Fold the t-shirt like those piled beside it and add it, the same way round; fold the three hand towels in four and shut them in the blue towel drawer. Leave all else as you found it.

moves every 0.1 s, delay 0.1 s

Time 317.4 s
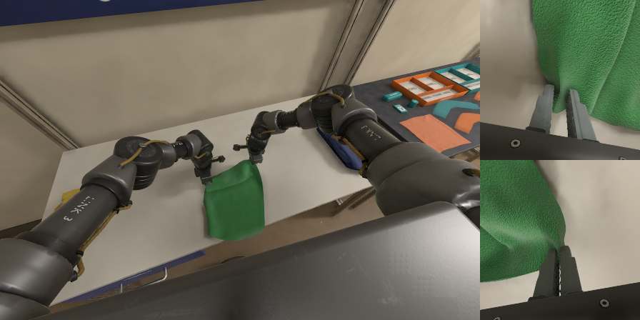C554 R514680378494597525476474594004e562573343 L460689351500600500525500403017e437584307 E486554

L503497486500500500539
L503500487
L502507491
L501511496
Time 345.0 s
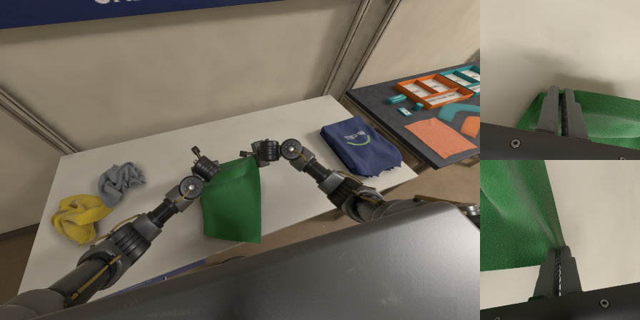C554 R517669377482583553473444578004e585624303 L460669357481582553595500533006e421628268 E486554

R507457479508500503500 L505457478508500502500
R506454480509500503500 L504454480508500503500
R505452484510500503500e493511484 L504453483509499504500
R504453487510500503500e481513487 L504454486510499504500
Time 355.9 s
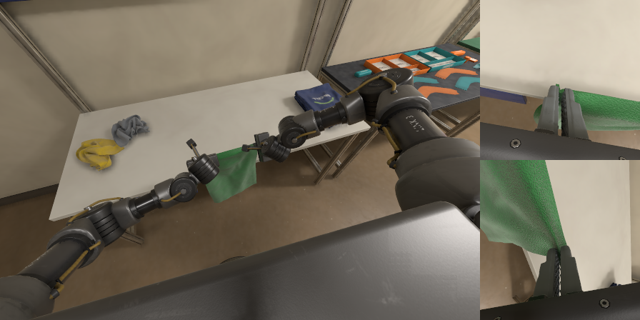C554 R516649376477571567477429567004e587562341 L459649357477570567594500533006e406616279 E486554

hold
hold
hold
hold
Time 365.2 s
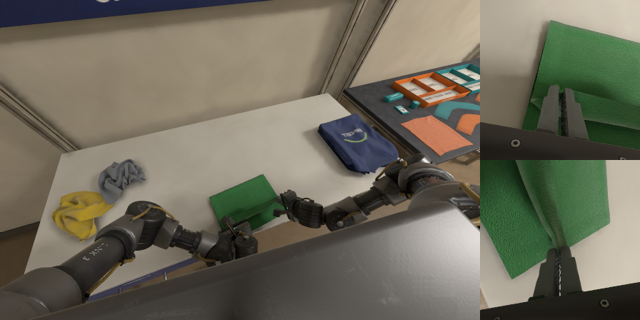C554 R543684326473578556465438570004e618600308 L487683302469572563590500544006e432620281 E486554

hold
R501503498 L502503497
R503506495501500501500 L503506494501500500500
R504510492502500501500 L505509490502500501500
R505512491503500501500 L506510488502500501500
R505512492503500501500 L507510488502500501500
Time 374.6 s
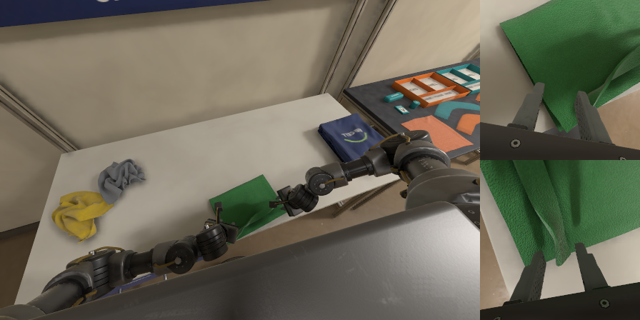C554 R545688324486595528458469585038e612590320 L487675297512588546596501473039e405632253 E486554

R501501500493500496500 L499502499497517511500
R501501500493500496500 L499502500497516513500
R500502501493500496500 L499502500497515514500
R500501500492500496504 L498503499497515514503
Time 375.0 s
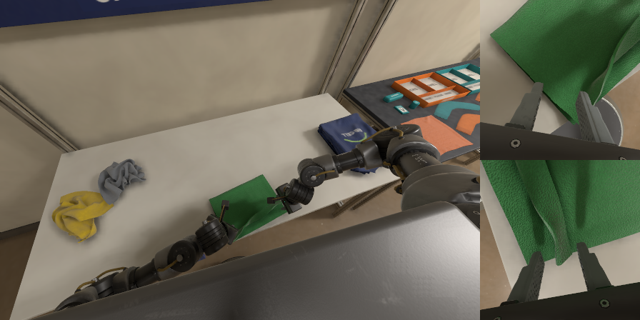C554 R545688324491598518457480588042e606588325 L486676297509591539587512451042e412638239 E486554

R500501500492500497500 L499503499497515514500
R501501499493500497500 L499503499497515514500
R501502499493500496500 L500503499497516513500
R501502499493500496504 L500504498497515513503
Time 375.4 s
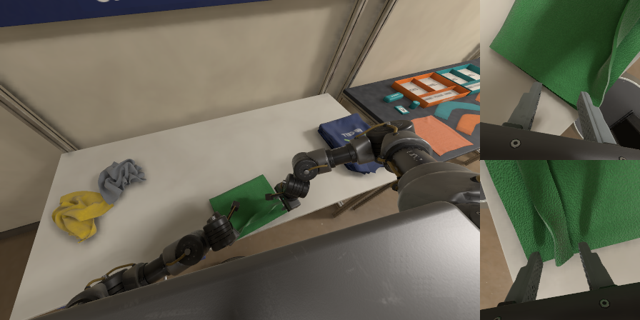C554 R545689323496600509456490589046e602587327 L485677296499594535571525434045e418639241 E486554

R501504498494500497500 L500505498497515513500
R500506497495500498500 L500505499497514513500
R501506498 L500504499498509509500
Le509502495
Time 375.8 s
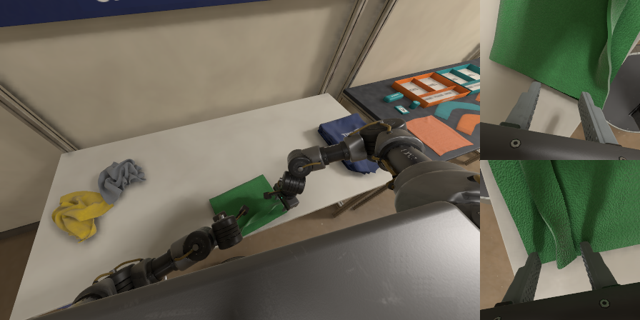C554 R546691323499600501456499590050e599588329 L485679296490594532552532421048e422639244 E486554

Le509504488
Le511505486
R500500497500500499500 L500500499499502501500
R502502494 L500502500499506505500
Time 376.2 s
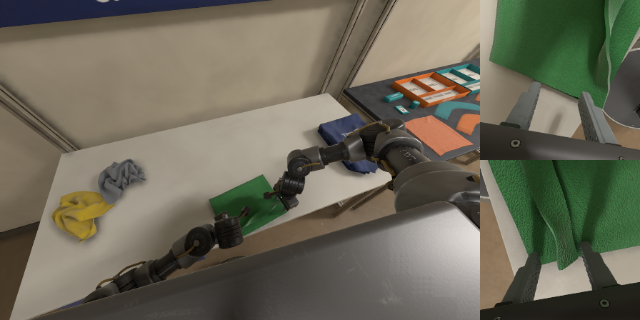C554 R546691323499600501456499590050e598588329 L485679296489594532550533420048e425640241 E486554

R503503493 L500503500499507506500
R504502493 L501503500499506505500
hold
R501500497
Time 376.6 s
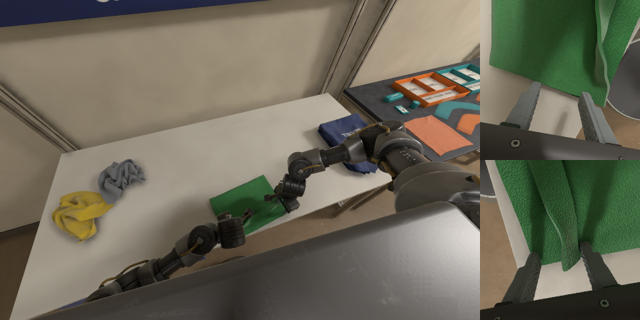C554 R547692320500600501456500590050e598589328 L486680296485594531542535416048e427640242 E486554

hold
hold
hold
hold
hold
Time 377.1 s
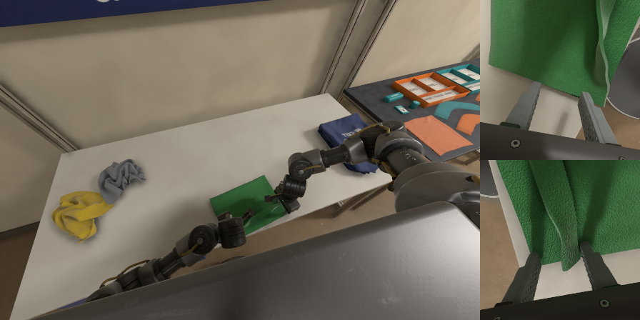C554 R547692320500600501456500590050e599589328 L486680296485594531541535416048e428640242 E486554

hold
R500500499
R501499498
R503499495
R504499493
R504500491
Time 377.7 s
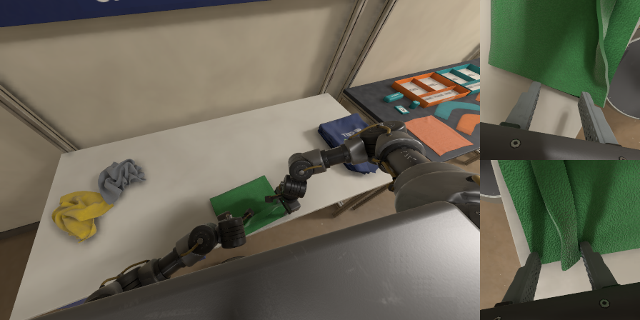C554 R547692319500600501456500590050e599589328 L486680295485594531541535416048e428640242 E486554

R504500490e504499499
R504500490
R504500491
R504500491
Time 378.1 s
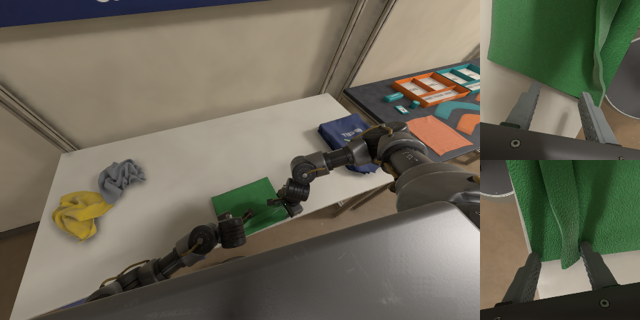C554 R549691316500600501456499590050e601589327 L486680296485594531541535416048e428640242 E486554

R504500492
R503500494
R502500496
R501500498
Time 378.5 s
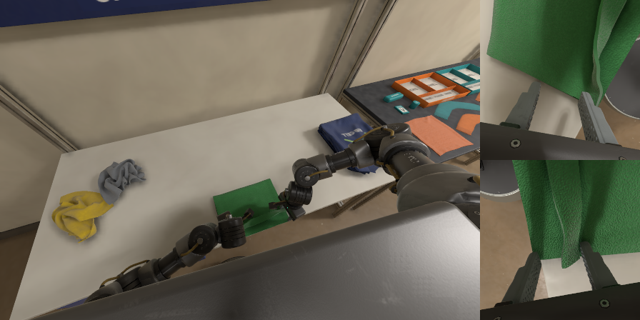C554 R550691313500600501456500590050e602589326 L486680296485594531541535416048e427640242 E486554

R501500499
hold
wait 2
R499499500499500500500 L502499502
R499499501498501500500 L504498504501501501495
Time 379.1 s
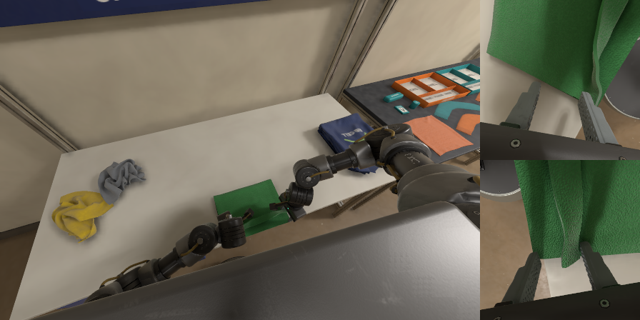C554 R551692312500600501456500590050e603590326 L486680296485594531541535416048e428640242 E486554

R498498502497501499500 L509496508503502502500
R497498502495502498500 L513495511504502502488
R496497503494503497500 L517495516505503502500
R497497503493503496500 L520496519506503503493
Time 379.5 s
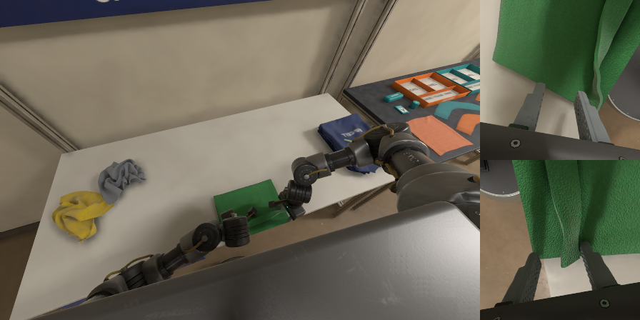C554 R550691313501600497457503590050e601589327 L489679298484592535539538416036e429639247 E486554

R497497502492503496500 L521497521507504503500
R497497502492503496500 L521498522506504502496
R498497501491503497500 L521501524503504501500
R498497501491503497500 L522504526501503500497
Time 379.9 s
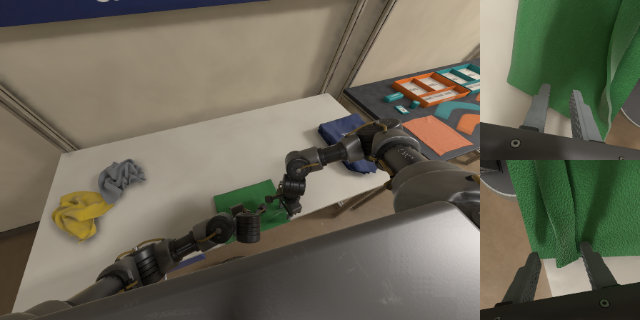C554 R549690313506599487462515591050e596588330 L496678306482589543534546418025e434635258 E486554

R499497500491502497500 L521507526500503500500
R499497500491502496500 L518510525
R500497500491502496500 L512514517500502500500
R498498500492502497500 L506516510500502499500
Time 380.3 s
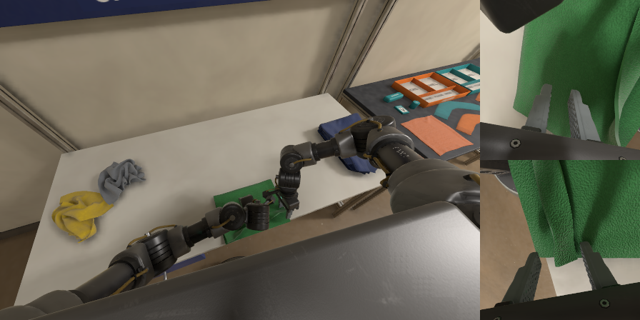C554 R549689314510596475466527590050e592588332 L504680316483588544530547417022e442630266 E486554

R499498499493502497500 L502518503
R499498498494502498500 L500519501500501499497
R500498499495501498500 L500516499
L500511500
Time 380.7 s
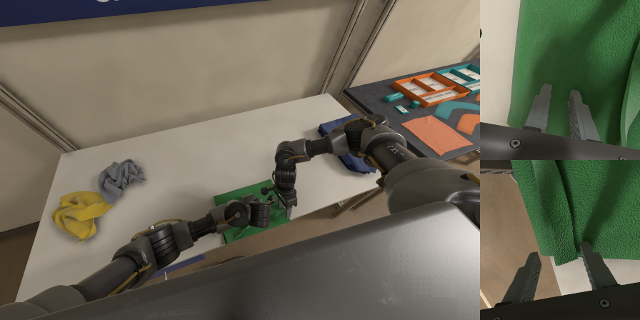C554 R548688313512593465469537588050e588588333 L506687319485588544529547417022e443628269 E486554

R500500500
R500500499499500500500 L500502500
hold
R500500500
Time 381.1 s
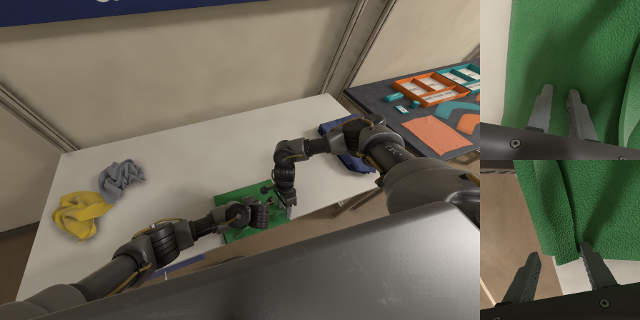C554 R548688313513592462470540587050e587588334 L506690319485588545529547417019e443628270 E486554

hold
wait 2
R500500499
R501501498 L500501500
R501501497 L500502500
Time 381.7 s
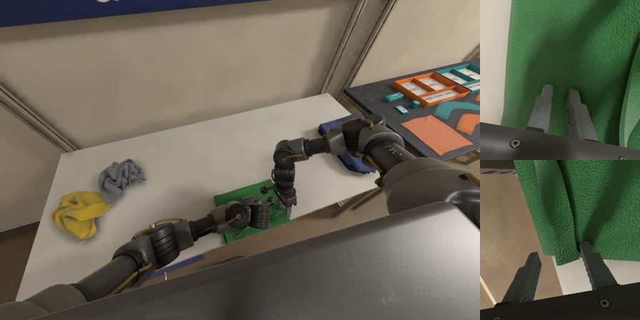C554 R548688313513591462470540586050e587588334 L506690319485588544529547417019e443628270 E486554

R502501496
R502501494
R502501493
R502500493
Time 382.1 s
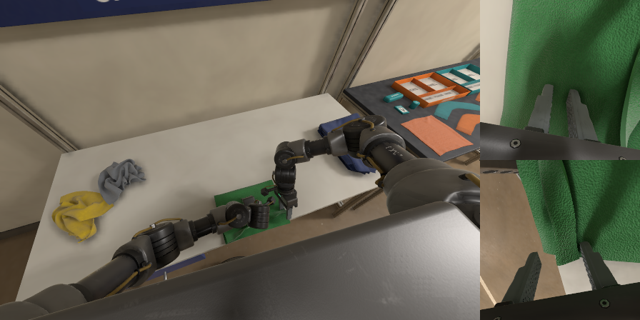C554 R549688311513591462470540586050e588588333 L506690319485588545529547417019e443628270 E486554

R503500493
R503500492
R503500491e502499500
R502500493
